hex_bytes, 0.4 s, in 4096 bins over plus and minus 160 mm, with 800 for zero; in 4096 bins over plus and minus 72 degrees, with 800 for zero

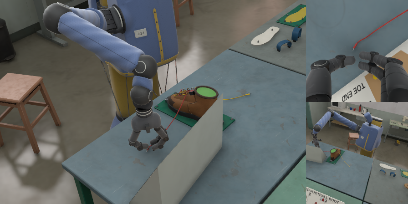R -108 1074 1165, 2 100 4, 98 -3 18, 7, tips 0 -16 158, 15 14 160, -15 14 160. Base. Camera 1911, -5 59 80, 100 9 0

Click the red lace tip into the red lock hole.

8E87F68878028047CDF43800800800800800800800800800800800800
